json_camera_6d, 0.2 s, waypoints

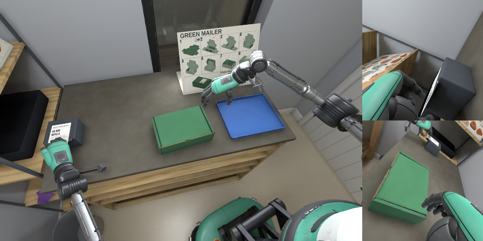R 152 -74 703, -1 55 84, -100 3 -3, 87, tips 15 -4 125, 21 98 125, 4 98 125, -12 98 122, -27 95 107. L -477 109 642, -71 3 70, 16 98 12, 19, tips 15 -23 124, 15 -70 125, 7 -43 74, -9 -40 66, -21 -39 60. Base. Camera 679, 1 -55 -84
{"right": {"position": [0.152, -0.074, 0.703], "rotation": [0.044, 0.836, -0.547, -0.999, 0.033, -0.030], "gripper": 0.087, "thumb": [0.015, -0.004, 0.125], "index": [0.021, 0.098, 0.125], "middle": [0.004, 0.098, 0.125], "ring": [-0.012, 0.098, 0.122], "little": [-0.027, 0.095, 0.107]}, "left": {"position": [-0.477, 0.109, 0.642], "rotation": [0.683, -0.199, 0.703, 0.162, 0.979, 0.120], "gripper": 0.019, "thumb": [0.015, -0.023, 0.124], "index": [0.015, -0.070, 0.125], "middle": [0.007, -0.043, 0.074], "ring": [-0.009, -0.040, 0.066], "little": [-0.021, -0.039, 0.060]}, "base": [0.000, 0.000, 0.000]}

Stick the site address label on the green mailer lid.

{"right": {"position": [0.152, -0.074, 0.703], "rotation": [0.044, 0.836, -0.547, -0.999, 0.033, -0.030], "gripper": 0.087, "thumb": [0.015, -0.004, 0.124], "index": [0.021, 0.098, 0.125], "middle": [0.004, 0.098, 0.125], "ring": [-0.012, 0.098, 0.122], "little": [-0.028, 0.098, 0.105]}, "left": {"position": [-0.480, 0.103, 0.647], "rotation": [0.683, -0.200, 0.703, 0.162, 0.979, 0.120], "gripper": 0.019, "thumb": [0.015, -0.023, 0.124], "index": [0.015, -0.070, 0.125], "middle": [0.006, -0.044, 0.074], "ring": [-0.010, -0.040, 0.066], "little": [-0.021, -0.039, 0.060]}, "base": [0.000, 0.000, 0.000]}
